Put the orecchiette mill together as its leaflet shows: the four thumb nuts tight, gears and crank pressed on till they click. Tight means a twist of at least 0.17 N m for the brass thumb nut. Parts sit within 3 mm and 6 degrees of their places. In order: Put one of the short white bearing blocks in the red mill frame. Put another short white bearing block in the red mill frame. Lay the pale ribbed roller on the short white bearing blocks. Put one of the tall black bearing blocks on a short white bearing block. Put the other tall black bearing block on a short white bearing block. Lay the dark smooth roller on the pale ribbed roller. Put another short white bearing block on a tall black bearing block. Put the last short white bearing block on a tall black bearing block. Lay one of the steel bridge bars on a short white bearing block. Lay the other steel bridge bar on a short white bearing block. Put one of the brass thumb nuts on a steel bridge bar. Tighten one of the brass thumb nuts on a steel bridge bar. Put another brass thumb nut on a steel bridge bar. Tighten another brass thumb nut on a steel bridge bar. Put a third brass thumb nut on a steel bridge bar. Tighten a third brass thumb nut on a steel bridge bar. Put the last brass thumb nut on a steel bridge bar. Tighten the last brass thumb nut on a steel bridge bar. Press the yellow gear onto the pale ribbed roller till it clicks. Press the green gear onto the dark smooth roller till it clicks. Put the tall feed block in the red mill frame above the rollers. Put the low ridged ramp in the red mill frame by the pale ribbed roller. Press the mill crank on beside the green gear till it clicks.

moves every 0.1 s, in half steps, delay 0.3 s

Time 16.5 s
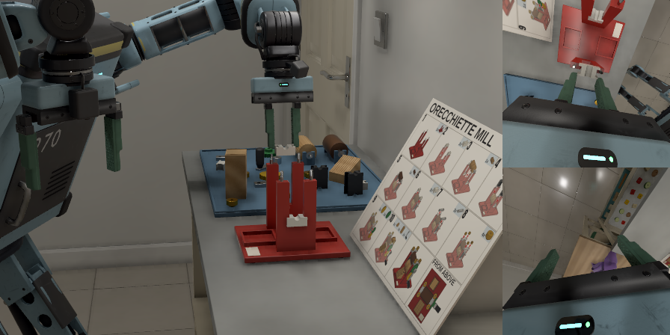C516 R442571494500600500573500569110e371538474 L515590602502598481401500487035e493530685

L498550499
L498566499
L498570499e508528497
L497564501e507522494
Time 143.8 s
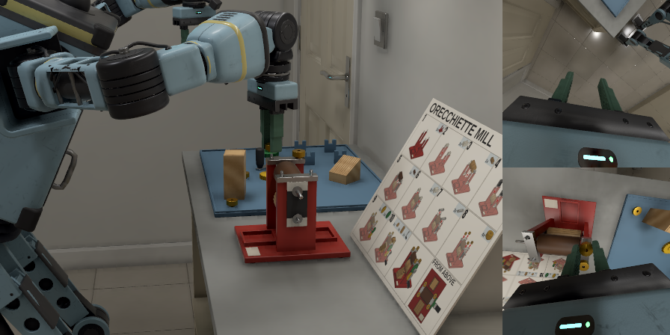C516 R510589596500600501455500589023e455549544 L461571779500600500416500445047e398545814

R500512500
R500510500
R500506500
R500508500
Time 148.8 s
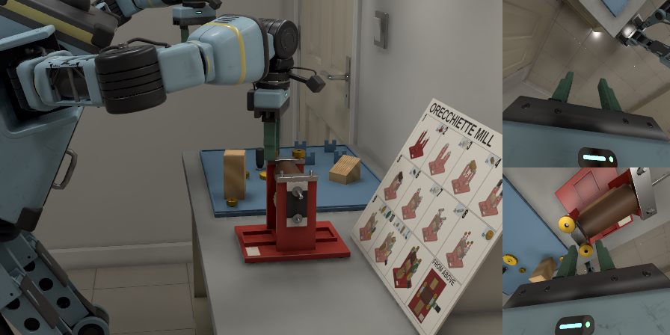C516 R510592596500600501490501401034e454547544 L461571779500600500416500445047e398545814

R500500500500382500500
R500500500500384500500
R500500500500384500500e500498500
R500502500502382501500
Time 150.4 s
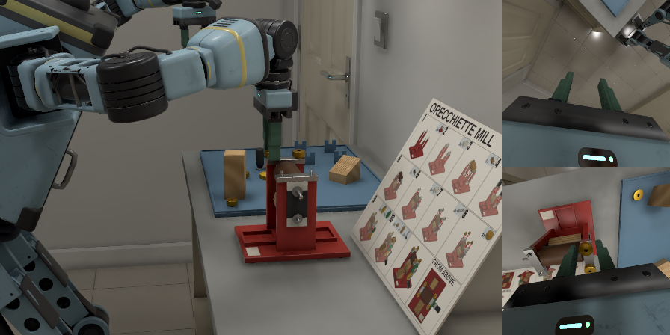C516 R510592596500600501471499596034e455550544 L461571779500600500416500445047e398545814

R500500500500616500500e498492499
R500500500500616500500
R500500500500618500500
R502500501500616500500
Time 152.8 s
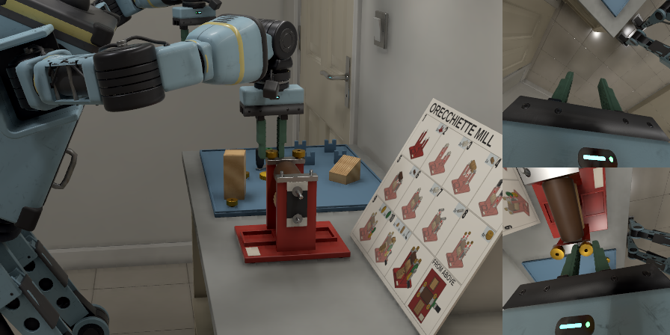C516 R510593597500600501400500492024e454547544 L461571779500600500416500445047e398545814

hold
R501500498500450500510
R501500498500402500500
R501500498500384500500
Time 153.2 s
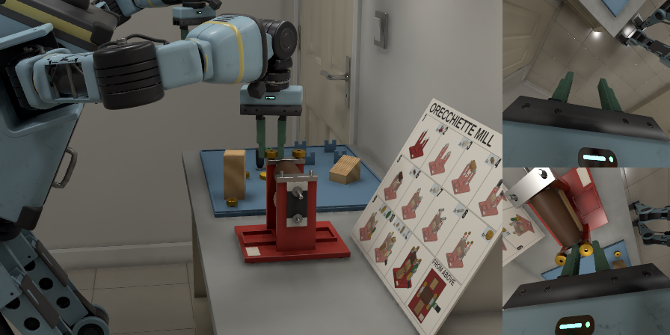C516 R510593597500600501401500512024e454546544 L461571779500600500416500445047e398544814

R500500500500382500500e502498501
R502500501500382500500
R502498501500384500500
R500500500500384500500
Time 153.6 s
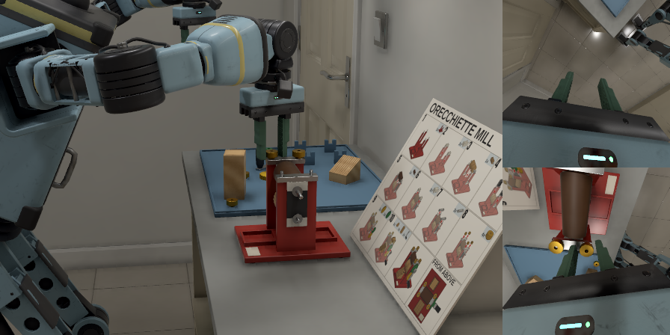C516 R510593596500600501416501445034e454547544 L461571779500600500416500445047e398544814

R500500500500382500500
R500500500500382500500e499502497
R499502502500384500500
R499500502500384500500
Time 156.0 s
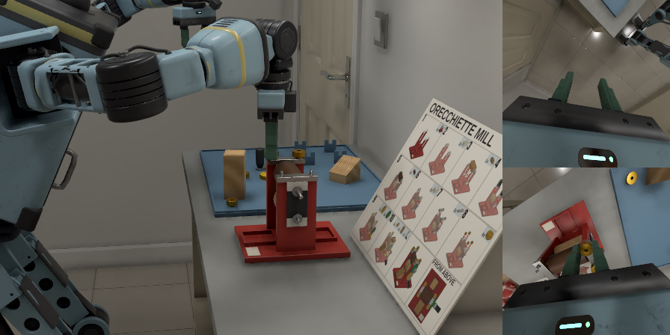C516 R510592596500600501519499598022e454550544 L461571779500600500416500445047e398545814

R501500503500618500500
R502500501500618500500
R502500501500616500500
R502500501500616500500
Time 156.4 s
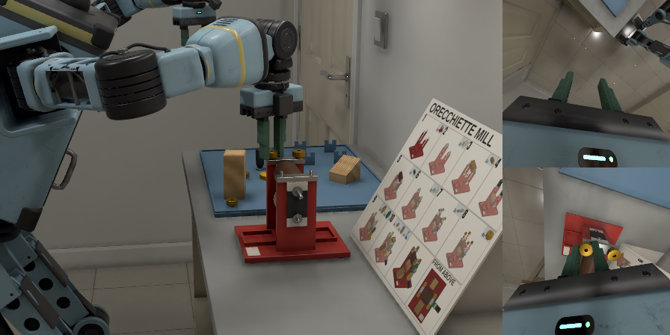C516 R510593596500600501588499547022e454549544 L461571779500600500416500445047e398545814

R502500501500616500500e503490503
R502500501500616500500
R504500502500618500500
R504500502500618500500
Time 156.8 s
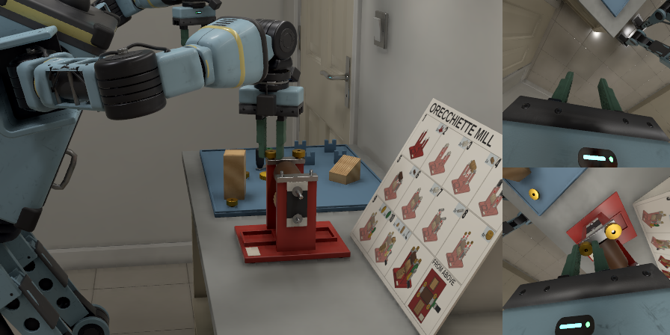C516 R509593596500600501592500461022e454549544 L461571779500600500416500445047e398545814

R504500500500618500500e500494500
R504500500500616500500
R504500500500616500500
R503500499500618500500
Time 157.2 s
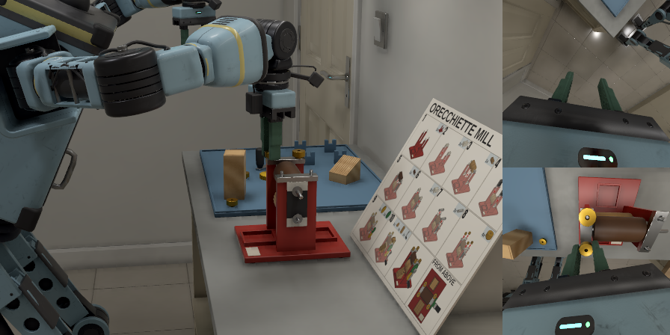C516 R509593596500600501528501404022e454548544 L461571779500600500416500445047e398545814

R503500499500618500500e500492500
R503500499500618500500
R503500499500618500500
R503500499500618500500e500494500
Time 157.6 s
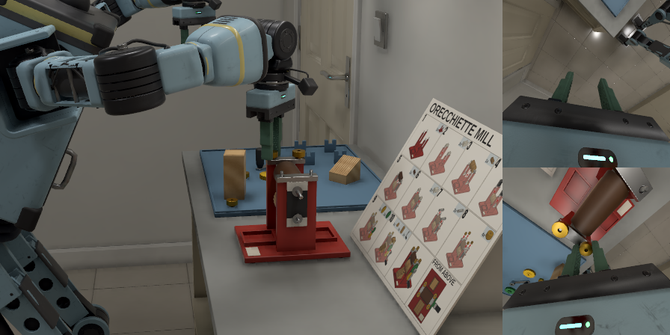C516 R509593596500600501443501418022e454548544 L461571779500600500416500445047e398545814

R503500499500608500500
R501500498500568500500
hold
R501500498500504500500
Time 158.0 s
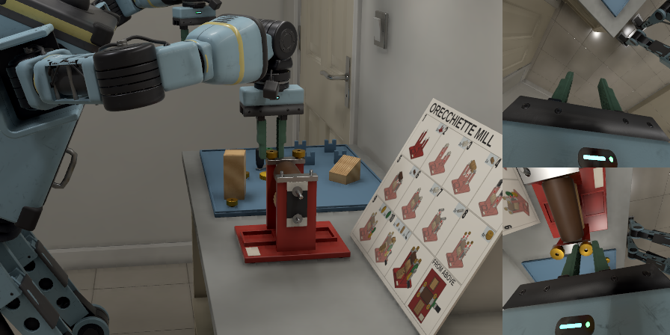C516 R510593597500600501400500492022e454546544 L461571779500600500416500445047e398545814

hold
hold
R501500498500450500512
R501500498500400500500
R501500498500384500500e502500501
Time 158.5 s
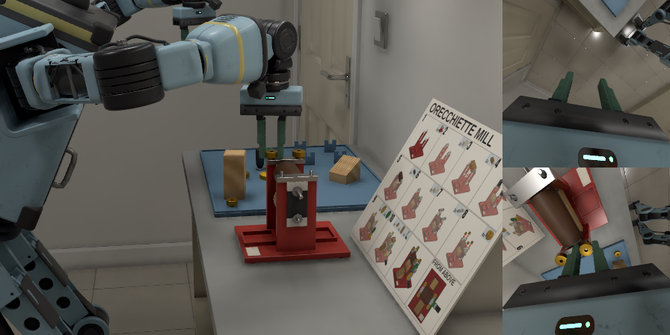C516 R510593597500600501401500512022e454546544 L461571779500600500416500445047e398544814

R500500500500384500500
R502500501500384500500
R502502501500382500500
R500500500500384500500e499500497
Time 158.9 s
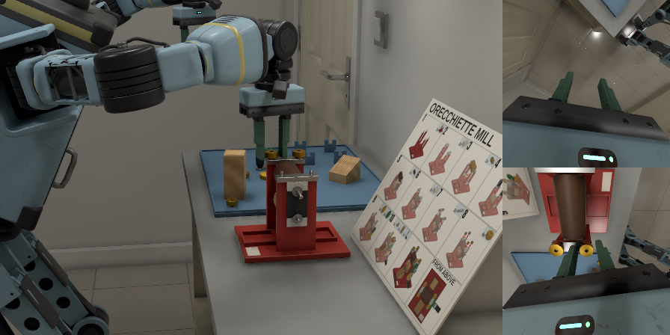C516 R510593596500600501411500455034e454547544 L461571779500600500416500445047e398544814

R500500500500384500500
R500498500501382498500
R499498502501382498500
R500500500500382500500e502502501
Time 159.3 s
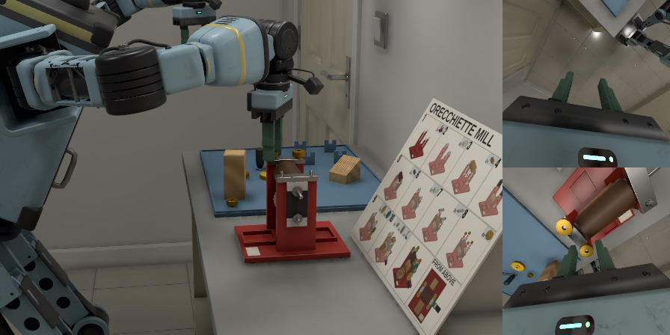C516 R510593596500600501478501402034e454547544 L461571779500600500416500445047e398545814

R500502500500384500500
R500500500500384500500
R500500500500382500500e500498500
R500500500500382500500
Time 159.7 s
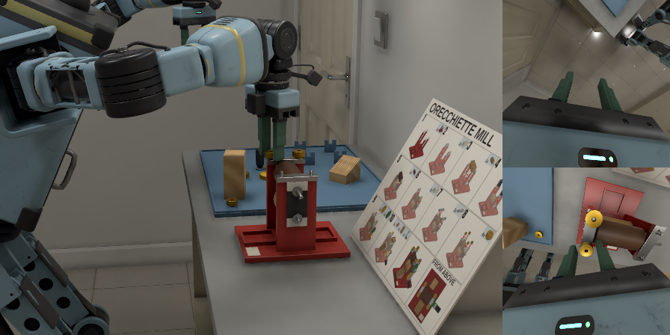C516 R510593596500600501563501422034e454549544 L461571779500600500416500445047e398545814

R500500500500384500500
R500502500500384500500
R500500500500384500500e500498500
R500500500500382500500
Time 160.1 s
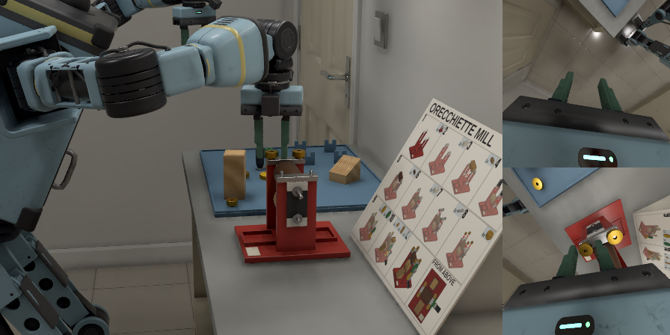C516 R510592596500600501600500500034e454549544 L461571779500600500416500445047e398545814

R500500500500384500500
R498500499500384500500
R498500499500384500500
R500500500500382500500e500498500
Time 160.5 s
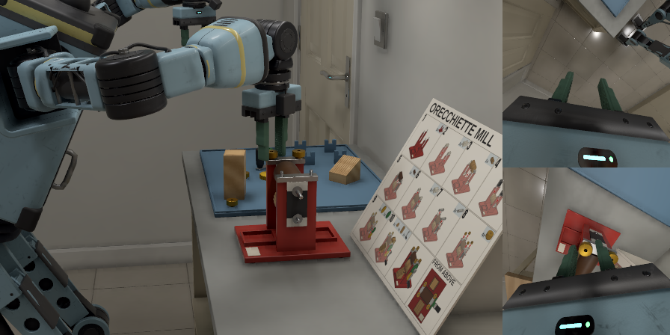C516 R510593596500600501563499577034e454549544 L461571779500600500416500445047e398545814

R500500500500398500466
R500500500500482500500
R500500500500570500500
R500500500500610500500
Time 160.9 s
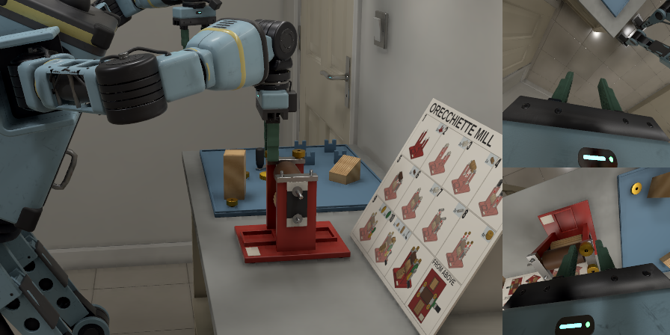C516 R510593596500600501480499598034e454551543 L461571779500600500416500445047e398545814

R500500500499616502500e503490503
R502500501499618502500
R502500501500618500500
R502500501500618500500
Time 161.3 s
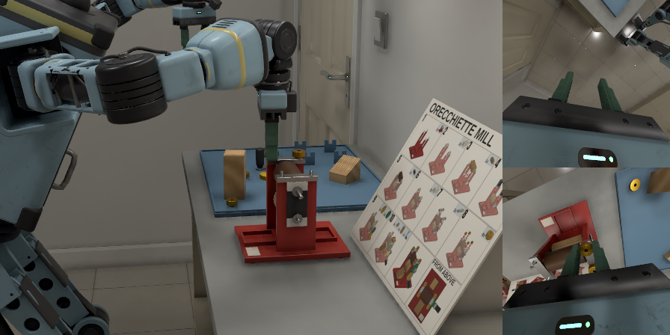C516 R510593596500600501508499600024e454551543 L461571779500600500416500445047e398545814

R502500501498616499500
R502500501498616499500e498490499
R502500501500616500500
R502500501500618500500
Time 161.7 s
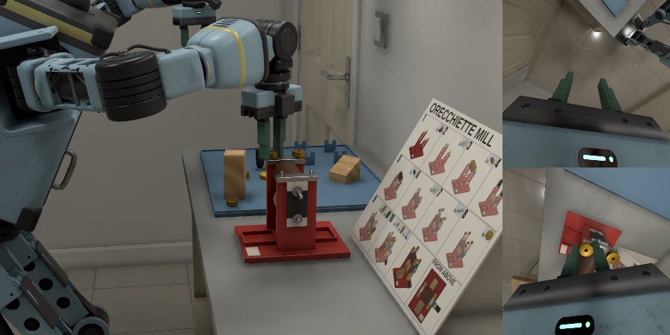C516 R510593596500600501583499556024e454550544 L461571779500600500416500445047e398545814

R502500501500618500500
R502500501500616500500e500494500
R502500501500616500500
R502500501500618500500
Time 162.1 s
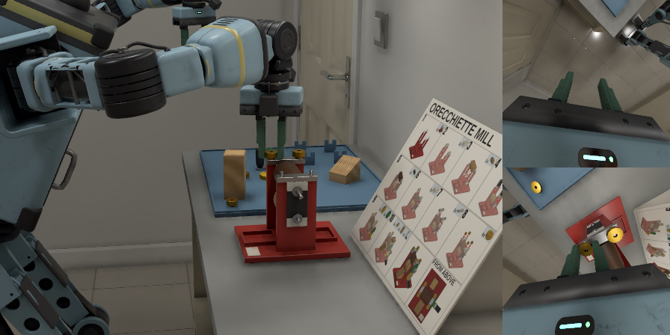C516 R510593596500600501596500471024e454549544 L461571779500600500416500445047e398545814

R503500499500618500500
R503500499500618500500e500490500
R503500499500618500500
R503500499500618500500
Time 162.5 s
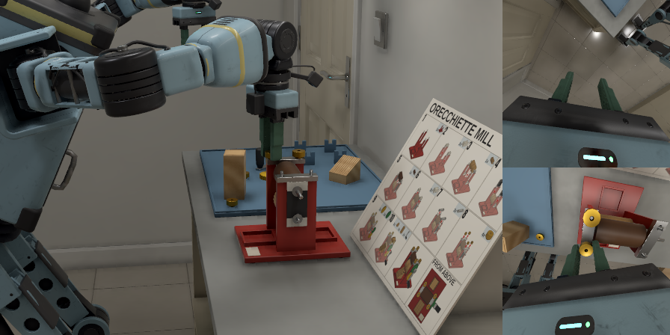C516 R509593596500600501528501404024e454549544 L461571779500600500416500445047e398545814

R503500499500618500500
R503500499500618500500e502496501
R500500500500614500500
R499500502500584500500
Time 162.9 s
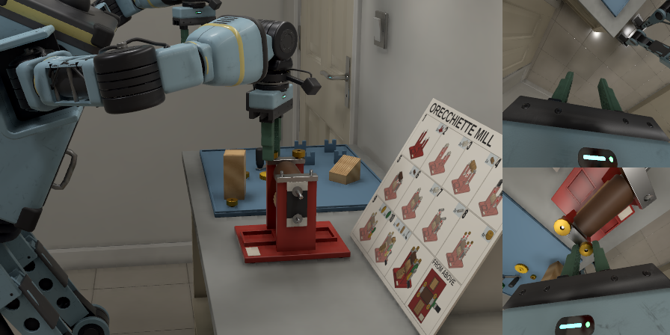C516 R509593596500600501453501412024e454547544 L461571779500600500416500445047e398545814

R499500502500554500500
R501500503500542500500e500494500
R501500503500540500500
R501500503500540500500
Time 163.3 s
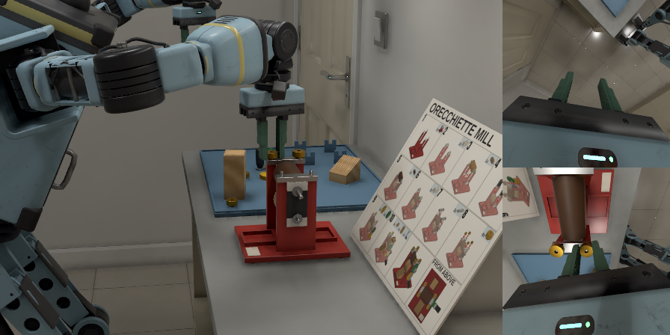C516 R510593596500600501404501471022e454547543 L461571779500600500416500445047e398545814

R501500503500538500500
R501500503500524500500
R500500500500490500500
hold
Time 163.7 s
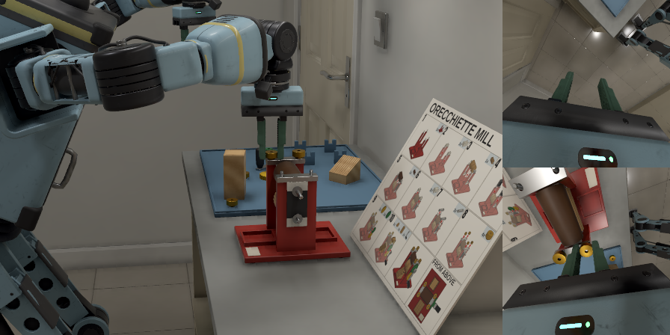C516 R510593596500600501400500501022e454546544 L461571779500600500416500445047e398545814

hold
hold
hold
R500500500500498500513
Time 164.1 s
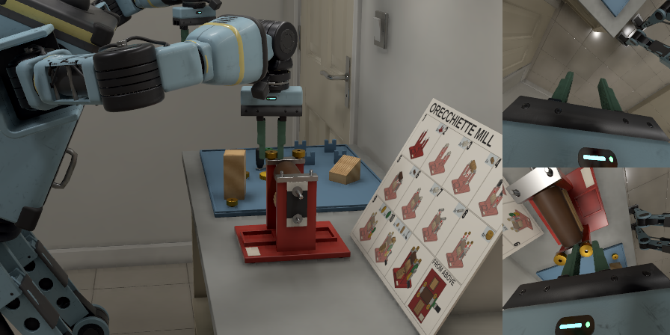C516 R510593596500600501400500504022e454547544 L461571779500600500416500445047e398545814

hold
hold
hold
R500492500
R500472500
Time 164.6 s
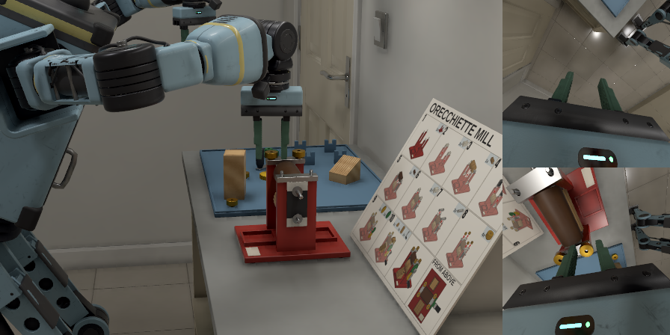C516 R510593596500600501400500503035e454547544 L461571779500600500416500445047e398545814

R499460506500490500500
R492468518500466500500
R485486529500442500500
R480508535500422500500
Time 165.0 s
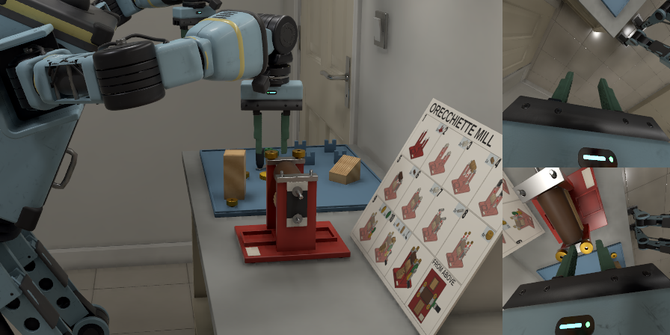C516 R509589596500600501400500502035e454546544 L461571779500600500416500445047e398545814

R479526539500414500500e509504504
R478532541500412500500e511504509
R477530542500412500500e514506513
R477530542500412500500e513508510
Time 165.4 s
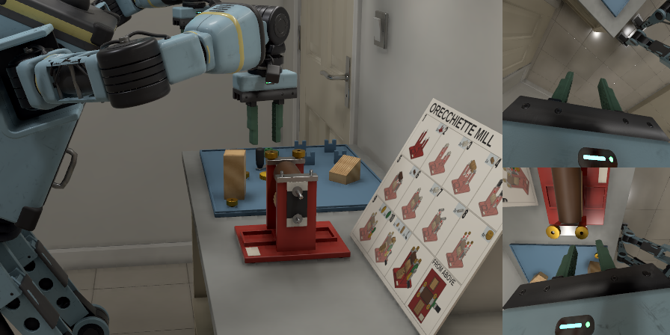C516 R506588603500600501410500456035e455545545 L461571779500600500416500445047e398545814

R478530541500410500500 L500500500
R476532540500412500500
R478530541500412500500
R478530541500412500500
